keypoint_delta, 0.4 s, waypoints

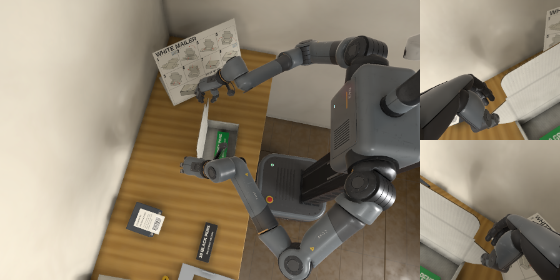R -19 1077 561, -2 98 -17, -99 1 15, 27, tips 16 25 123, 25 68 124, 6 68 124, -15 69 121. L -65 1079 273, 4 98 17, 99 -1 -16, 28, tips 17 -24 124, 25 -69 125, 6 -69 125, -15 -69 121. Base. Camera 1309, -1 94 33, 100 1 0

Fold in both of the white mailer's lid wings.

R500547493491499501511499498t500506500i500495500m500494500r500494500 L504547509489500501511500498t500493500i500506500m500507500r500506499 B500500500
